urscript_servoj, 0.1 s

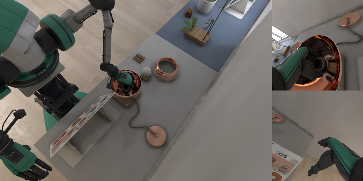R joints 118 66 -77 109 -97 89 -138, 500 -264 375, 1 1 -100, 100 0 1, 96, tips 15 -12 123, 21 106 124, 4 106 125, -13 107 122, -28 104 102. L joints -29 135 17 128 62 -59 118, 459 291 106, -1 0 -100, -78 -62 1, 45, tips 15 -17 124, 24 -77 125, 6 -77 125, -10 -40 63, -21 -40 57. Torso joints 241. Base. Camera 790 -115 1100, -24 39 -89, 78 63 6
servoj([2.0562, 1.1537, -1.3501, 1.8953, -1.6949, 1.5582, -2.4098]) # right
rq_move(0) # right
set_thumb([0.015, -0.012, 0.123]) # right
set_index([0.021, 0.106, 0.124]) # right
set_middle([0.004, 0.106, 0.125]) # right
set_ring([-0.013, 0.107, 0.122]) # right
set_little([-0.028, 0.104, 0.102]) # right
servoj([-0.5024, 2.3576, 0.2985, 2.2295, 1.0835, -1.0251, 2.0669]) # left
rq_move(136) # left
set_thumb([0.015, -0.017, 0.124]) # left
set_index([0.024, -0.077, 0.125]) # left
set_middle([0.006, -0.077, 0.125]) # left
set_ring([-0.010, -0.040, 0.063]) # left
set_little([-0.021, -0.040, 0.057]) # left
set_torso([0.241])
set_base([0.000, 0.000, 0.0000])

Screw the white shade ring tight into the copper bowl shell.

servoj([2.0552, 1.1538, -1.3507, 1.8954, -1.6955, 1.5570, -2.4099]) # right
servoj([-0.5024, 2.3028, 0.3058, 2.2370, 1.0410, -1.0268, 2.0118]) # left
rq_move(176) # left
set_thumb([0.017, -0.038, 0.120]) # left
set_index([0.023, -0.066, 0.124]) # left
set_middle([0.006, -0.066, 0.123]) # left
set_ring([-0.010, -0.040, 0.060]) # left
set_little([-0.021, -0.040, 0.055]) # left
set_base([0.000, 0.000, -0.0002])
